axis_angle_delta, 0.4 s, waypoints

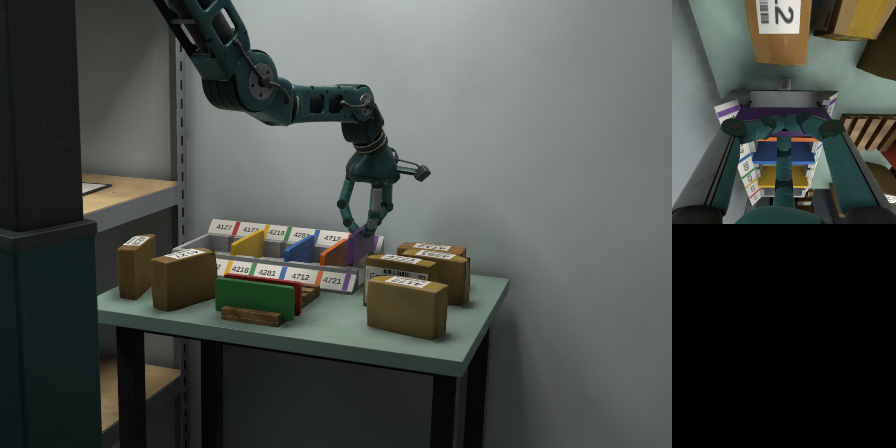R 609 -32 96, -2 8 -100, -98 21 4, 5, tips 0 -7 149, 7 4 149, -15 9 152. Base. Camera -704 -906 455, 79 57 -22, 59 -81 2

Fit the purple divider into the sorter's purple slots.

position: -0.1 0.0 -0.6; rotation: -0.71 0.70 0.00 1.1; gripper: 0.0; thumb: 0.0 0.9 -0.6; index: -1.4 -0.8 -0.9; middle: 2.1 -1.2 -1.3
base: 0.1 0.0 0.0
